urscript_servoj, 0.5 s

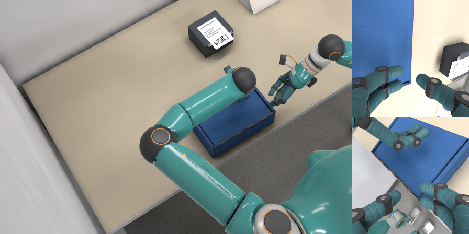R joints 49 44 -19 124 -103 86 -65, 422 -67 943, 14 63 -76, 66 -63 -41, 26, tips 0 -22 145, 12 21 146, -12 21 146. L joints 106 47 -85 108 -113 65 87, 531 5 941, 45 -21 -87, 89 -3 46, 18, tips 0 17 143, 12 -18 145, -12 -18 145. Torso joints 451. Base. Camera -159 493 2315, 44 -18 -88, -52 -85 -9
servoj([0.8535, 0.7605, -0.3309, 2.1587, -1.8047, 1.4988, -1.1365]) # right
rq_move(203) # right
set_thumb([0.000, -0.022, 0.145]) # right
set_index([0.012, 0.021, 0.146]) # right
set_middle([-0.012, 0.021, 0.146]) # right
servoj([1.8482, 0.8194, -1.4781, 1.8819, -1.9734, 1.1320, 1.5187]) # left
rq_move(219) # left
set_thumb([0.000, 0.017, 0.143]) # left
set_index([0.012, -0.018, 0.145]) # left
set_middle([-0.012, -0.018, 0.145]) # left
set_torso([0.451])
set_base([0.000, 0.000, 0.0000])

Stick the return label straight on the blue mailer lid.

servoj([0.9025, 0.7689, -0.3279, 2.2016, -1.8677, 1.6460, -0.5566]) # right
rq_move(194) # right
set_thumb([0.000, -0.024, 0.145]) # right
set_index([0.012, 0.022, 0.146]) # right
set_middle([-0.012, 0.023, 0.146]) # right
servoj([1.8701, 0.5311, -1.5590, 1.4732, -2.2845, 1.0721, 1.5151]) # left
rq_move(202) # left
set_thumb([0.000, 0.022, 0.145]) # left
set_index([0.012, -0.021, 0.147]) # left
set_middle([-0.012, -0.021, 0.147]) # left
set_base([0.000, 0.000, -0.0004])
